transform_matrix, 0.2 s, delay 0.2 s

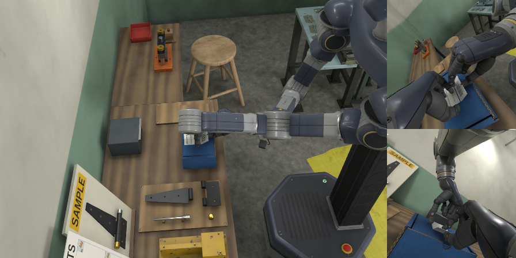R 537 -1 91, 82 -3 -57, 56 -14 81, 8, tips 15 29 124, 16 60 125, 7 43 66, -10 40 58, -22 40 53. L 572 18 80, 1 4 -100, 3 100 4, 17, tips 15 -24 124, 15 -69 125, 7 -44 74, -10 -40 66, -22 -39 60. Base. Camera 574 840 1102, 1 -65 -76, -100 5 -5
right matrix: 0.103 0.564 0.819 0.537 0.990 -0.142 -0.027 -0.001 0.101 0.814 -0.573 0.091; gripper: 0.008; thumb: 0.015 0.029 0.124; index: 0.016 0.060 0.125; middle: 0.007 0.043 0.066; ring: -0.010 0.040 0.058; little: -0.022 0.040 0.053
left matrix: -1.000 0.030 0.005 0.572 0.030 0.999 0.043 0.018 -0.004 0.043 -0.999 0.080; gripper: 0.017; thumb: 0.015 -0.024 0.124; index: 0.015 -0.069 0.125; middle: 0.007 -0.044 0.074; ring: -0.010 -0.040 0.066; little: -0.022 -0.039 0.060
base: 0.000 0.000 0.000

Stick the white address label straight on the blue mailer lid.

right matrix: 0.102 0.563 0.820 0.534 0.990 -0.141 -0.026 -0.001 0.101 0.814 -0.572 0.093; gripper: 0.010; thumb: 0.015 0.028 0.124; index: 0.016 0.061 0.125; middle: 0.007 0.043 0.073; ring: -0.010 0.040 0.064; little: -0.021 0.039 0.059
left matrix: -1.000 0.030 0.003 0.572 0.030 0.998 0.053 0.019 -0.001 0.053 -0.999 0.075; gripper: 0.018; index: 0.014 -0.072 0.126; ring: -0.010 -0.041 0.066; little: -0.021 -0.039 0.059
